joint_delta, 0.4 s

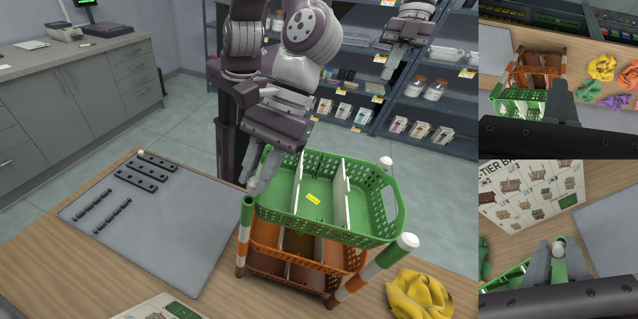R joints 30 23 9 104 -39 32 -98, 416 -482 412, 8 -43 -90, -99 -16 -1, 23. L joints -19 1 24 99 23 44 -64, 417 -2 479, 13 -34 -93, 93 37 -1, 0. Torso joints 920. Base. Camera 567 -671 680, -52 51 -68, 67 74 5

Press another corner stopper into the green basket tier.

R509512503491495491498478 B500500500
